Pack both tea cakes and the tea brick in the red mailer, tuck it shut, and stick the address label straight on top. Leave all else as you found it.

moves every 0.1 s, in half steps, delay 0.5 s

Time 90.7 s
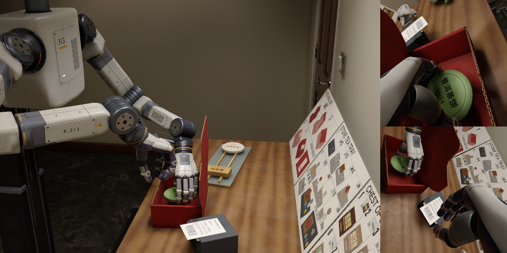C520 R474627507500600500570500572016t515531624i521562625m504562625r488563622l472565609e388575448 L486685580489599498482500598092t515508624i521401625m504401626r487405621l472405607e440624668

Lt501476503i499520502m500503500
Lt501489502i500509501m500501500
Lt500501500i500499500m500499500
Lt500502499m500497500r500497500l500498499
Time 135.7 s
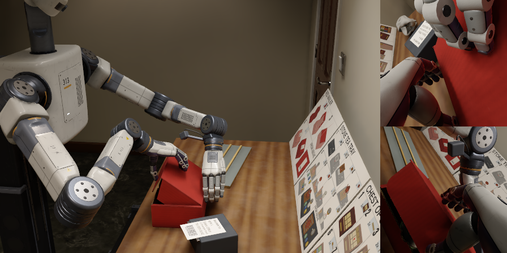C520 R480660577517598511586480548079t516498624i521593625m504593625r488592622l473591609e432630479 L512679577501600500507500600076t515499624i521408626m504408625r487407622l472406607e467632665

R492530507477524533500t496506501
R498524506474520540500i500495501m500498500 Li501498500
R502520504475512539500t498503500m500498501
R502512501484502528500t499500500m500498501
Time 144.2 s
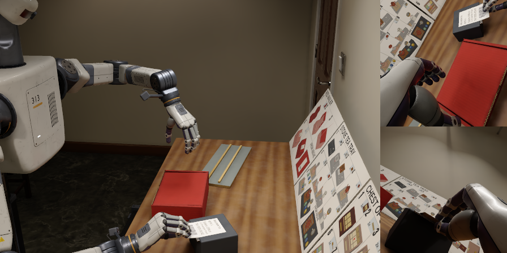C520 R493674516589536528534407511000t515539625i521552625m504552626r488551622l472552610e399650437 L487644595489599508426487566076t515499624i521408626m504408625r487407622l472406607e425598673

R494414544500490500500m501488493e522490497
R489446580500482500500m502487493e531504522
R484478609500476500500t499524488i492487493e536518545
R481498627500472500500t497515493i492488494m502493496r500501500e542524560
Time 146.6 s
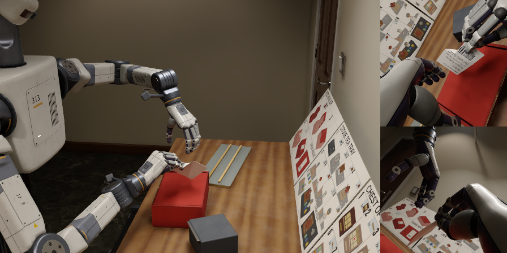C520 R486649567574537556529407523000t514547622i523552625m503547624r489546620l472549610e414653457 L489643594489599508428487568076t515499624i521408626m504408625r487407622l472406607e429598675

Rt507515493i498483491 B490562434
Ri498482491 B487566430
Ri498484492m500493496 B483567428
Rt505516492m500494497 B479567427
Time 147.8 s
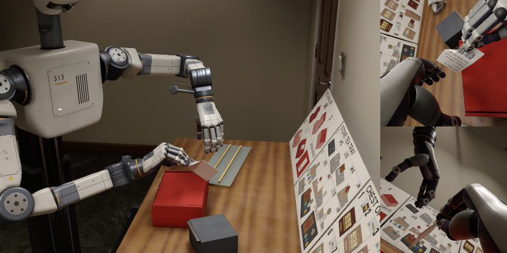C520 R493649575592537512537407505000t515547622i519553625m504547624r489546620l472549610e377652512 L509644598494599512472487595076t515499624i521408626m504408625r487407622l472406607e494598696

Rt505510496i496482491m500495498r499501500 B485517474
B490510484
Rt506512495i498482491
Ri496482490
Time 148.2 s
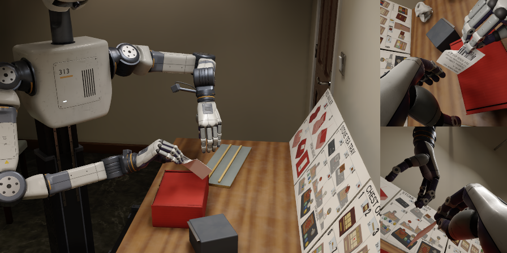C520 R488649579593537497537407499000t516547622i524552625m505548624r489546620l472549610e363652538 L508644599497599513488487598076t515499624i521408626m504408625r487407622l472406607e510598699

hold
Rt507514494i498482491
Ri498481491
Rt507515493i498481490
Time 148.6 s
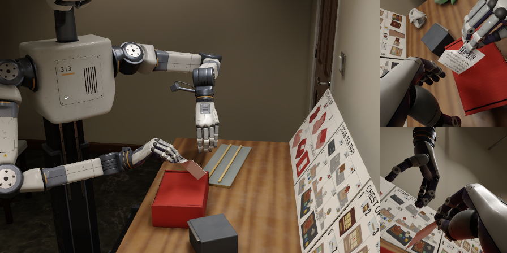C520 R485649581592537490537407496000t516546622i524551625m504546624r488547620l472549610e357653550 L506644599497599513494487599076t515499624i521408626m504408625r487407622l472406607e517598698

hold
Rt507516492i498480489m501496497
Ri499482491r501499500
Rt508517492
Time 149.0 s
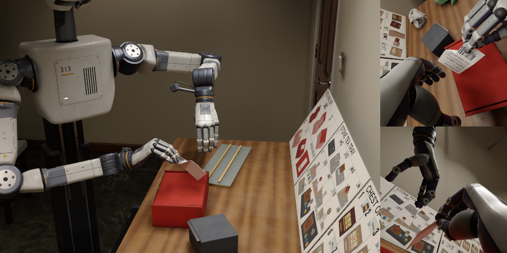C520 R485649580592537490537407496000t515546622i522552625m504546624r488547620l472549610e357653550 L506644599497599513494487599076t515499624i521408626m504408625r487407622l472406607e517598698

Rm500495497
R500498500t507514494i499483492m500496498
R500486500t507509497i500486494m500498499r499501500
R500476500t506506498i499488495m500499500r499502501
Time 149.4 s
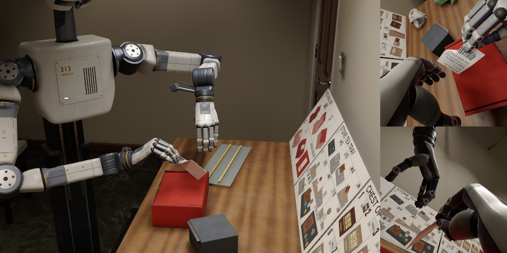C520 R485649581592537490537407496000t515546622i521552625m504546624r488547620l472549610e357653550 L506644599497599513494487599076t515499624i521408626m504408625r487407622l472406607e517598698

R500468500t503501500i497492497m500501501
R500470500t502499501i497494498m500502501
R500482500t502498501i498495498
Ri499495498
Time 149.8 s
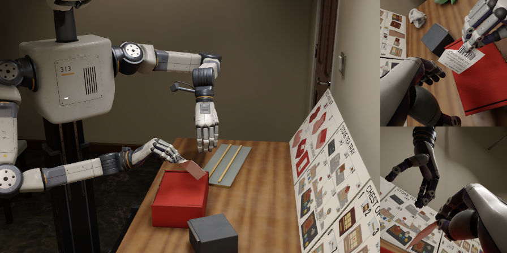C520 R485648581592537490537407496000t516547622i523552625m504546624r488546620l472549610e357652550 L506644599497599513494487599076t515499624i521408626m504408625r487407622l472406607e517598698

R500500500t502498500i499495498m500502500
hold
Ri499496498m500502501r500502500l500501500
Rt501498501i500498499m500503502
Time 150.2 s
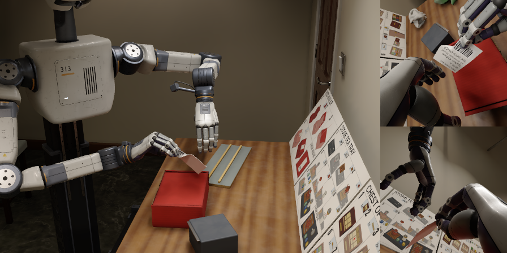C520 R485643581592537490537407496000t515546623i521554626m504547625r488548621l472549610e357652549 L506644599497599513494487599076t515499624i521408626m504408625r487407622l472406607e517598698

hold
Rr500502500l500501500
Ri499496499l500501500
hold
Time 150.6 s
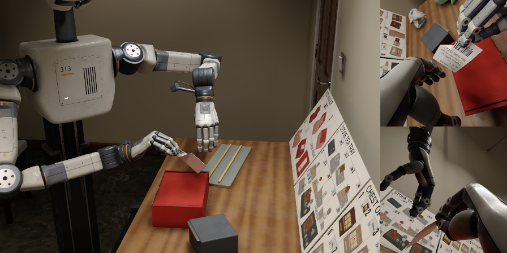C520 R485643581592537490537407496000t515545622i521554626m504547624r488548621l472549610e357652549 L506644599497599513494487599076t515499624i521408626m504408625r487407622l472406607e517598698

Rt500499500i499497499m499503501r500502500l500501500
hold
hold
hold
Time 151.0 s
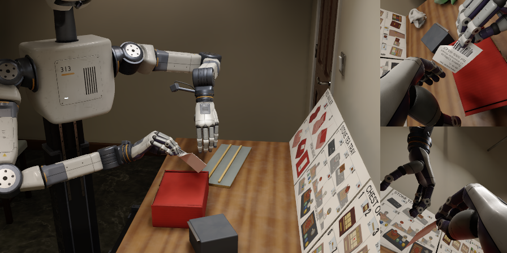C520 R485643581592537490537407496000t515545623i522555626m504548625r488550621l472551610e357652549 L506644599497599513494487599076t515499624i521408626m504408625r487407622l472406607e517598698

Rm500502500r500502500l500501500
Ri500498499
Rl500501500
Rr500502500l500501500
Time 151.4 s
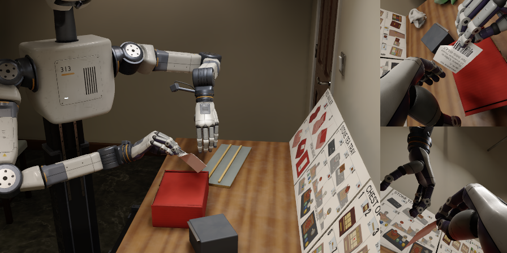C520 R485643581592537490537407496000t515546622i522555626m504547625r488552621l472552610e357652549 L506644599497599513494487599076t515499624i521408626m504408625r487407622l472406607e517598698

Rl500501500
Rl500501500
Rr500502500l500502500
hold
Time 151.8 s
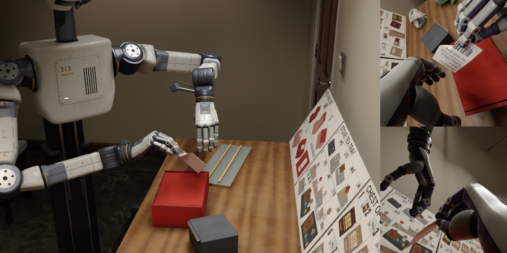C520 R485643581592537490537407496000t515546622i522555626m504548624r488554621l472552610e357652549 L506644599497599513494487599076t515499624i521408626m504408625r487407622l472406607e517598698

hold
Rm500507500r501508500l499510501
hold
Rm500507500r500509501l500510501
Rm500508500r500510501l501510500
Rm500509501r499510501l501510500
Rm499512503r499510500l502509499
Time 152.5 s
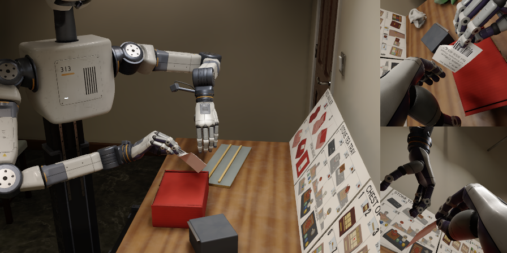C520 R485643581592537490537407496000t515546622i522555626m504548624r488558621l472555610e357652549 L506644599497599513494487599076t515499624i521408626m504408625r487407622l472406607e517598698

hold
Rm500507498r500512500l502507500
Rm501507498r501514500l501513498
Rm501507499r501514500l501512498
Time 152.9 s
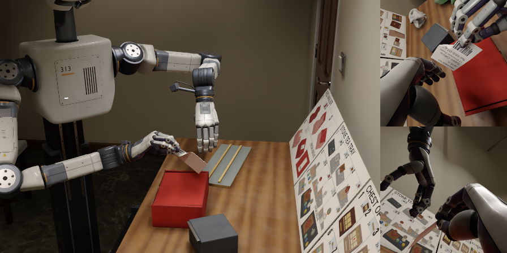C520 R485643581592537490537407496000t514545622i522555625m503559624r488572622l472571611e357652549 L506644599497599513494487599076t515499624i521408626m504408625r487407622l472406607e517598698

Rt501501500m500510501r500513499l500511497
Rm500510500r500509500l499507498
Rm499509500r500507500l499505499
Rm500509499r500504500l499503499
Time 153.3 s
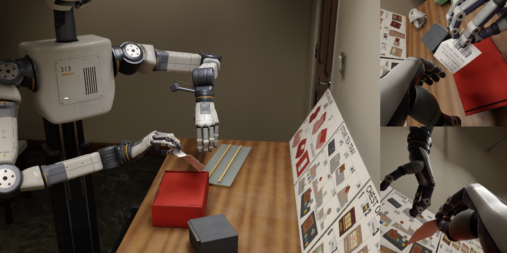C520 R485643581592537490537407496002t514544623i522554625m503568624r487583622l474580610e357652549 L506644599497599513494487599076t515499624i521408626m504408625r487407622l472406607e517598698

Rm500510499l500503499
hold
hold
hold
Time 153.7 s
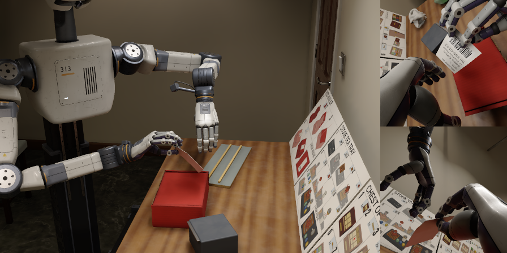C520 R485643581592537490537407496009t514544623i522554625m503582624r488599622l473594607e357652549 L506644599497599513494487599076t515499624i521408626m504408625r487407622l472406607e517598698

R500502500508504499500
R500506500520510497500
R499510502529516495500
R499512502536520495500
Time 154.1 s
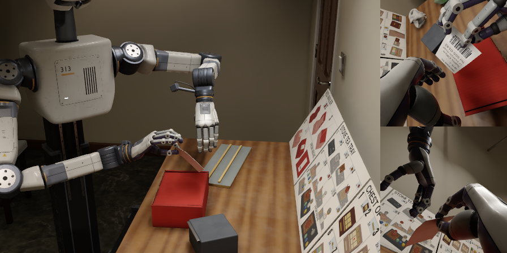C520 R485643581592537490537407496013t514544623i522554625m503591623r488601621l473597606e357652549 L506644599497599513494487599076t515499624i521408626m504408625r487407622l472406607e517598698

R498516503540524493500e505532559
R498514503542524495500
R498514503542524495500
R499514502539522495500
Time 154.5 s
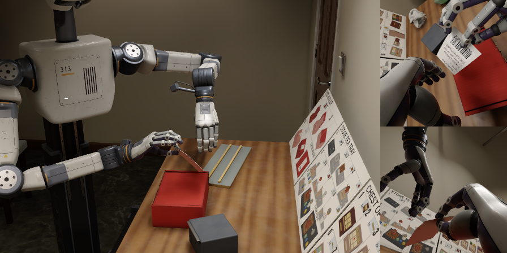C520 R485644581592537489535408484014t514544623i522554625m503592623r488601621l473597606e357655554 L506644599497599513494487599076t515499624i521408626m504408625r487407622l472406607e517598698

R500514503535520494500
R502508501526516495500
R500504500
R500502500
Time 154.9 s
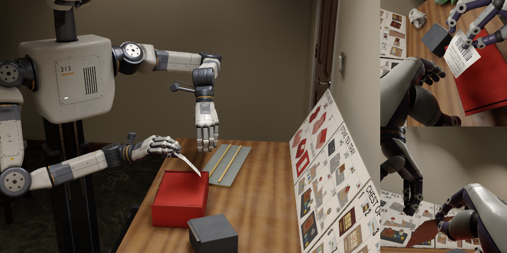C520 R485647581592537485527415454014t514544623i522554625m503592623r488601621l473597606e359661566 L506644599497599513494487599076t515499624i521408626m504408625r487407622l472406607e517598698

hold
hold
hold
R497512500502500501500
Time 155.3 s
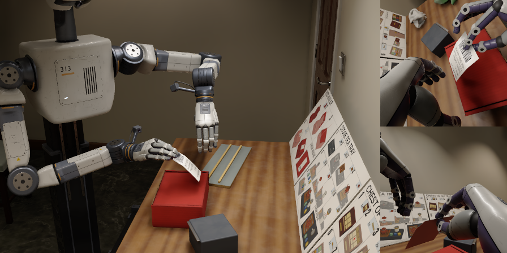C520 R485649581591537483518425436014t514544623i522554625m503592623r488601621l473597606e360664575 L506644599497599513494487599076t515499624i521408626m504408625r487407622l472406607e517598698

R497526500503500500500
R494538501
R496540502
R494538501502498501500 L497506498
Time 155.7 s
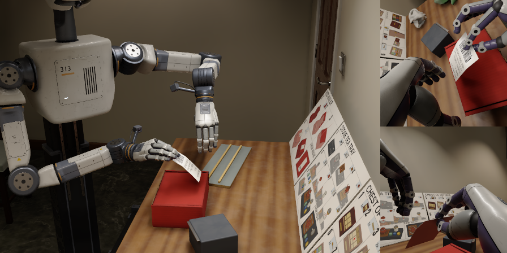C520 R485649581591537482518425436014t514544623i522554625m503592623r488601621l473597606e360664575 L506644599497599513494487599076t515499624i521408626m504408625r487407622l472406607e517598698

R493534502502498504500 L495514494
R486534502501500511500e485502496 L486536482
R480536503503500520500 L479554471
R482536501503500525500 L476566466502502501500
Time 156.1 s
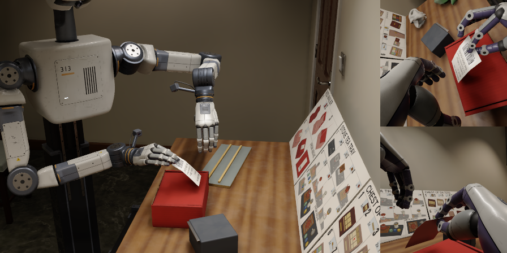C520 R484654581591537483518426435014t514544623i522554625m503592623r488601621l473597606e359664576 L506644599497599513494487599076t515499624i521408626m504408625r487407622l472406607e517598698

R486536502503500525500 L476568466
R493530502503500520500 L478568470
R497522500501500516500 L482568478
R500512500 L487564487
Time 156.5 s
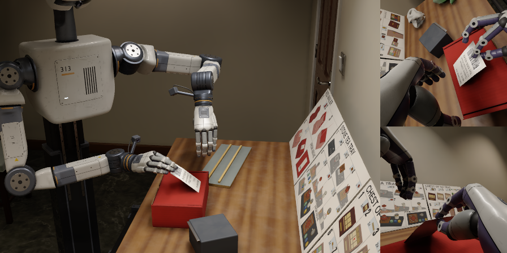C520 R482661582589542484522427435014t514544623i522554625m503592623r488601621l473597606e357665576 L505648597497599513494487599076t515499624i521408626m504408625r487407622l472406607e517600697

L492558497
L497540500
L500524503
L500512503
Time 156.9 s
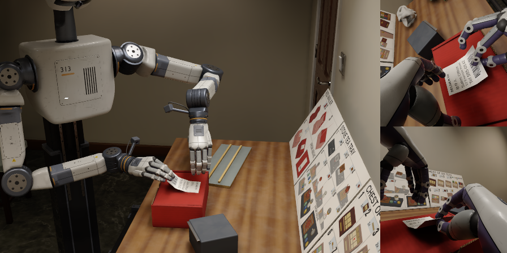C520 R479668582582555485533433433014t514544623i522554625m503592623r488601621l473597606e354665576 L500662591497599514495486599076t515499624i521408626m504408625r487407622l472406607e517610690

hold
L500508503
hold
Lm500498502
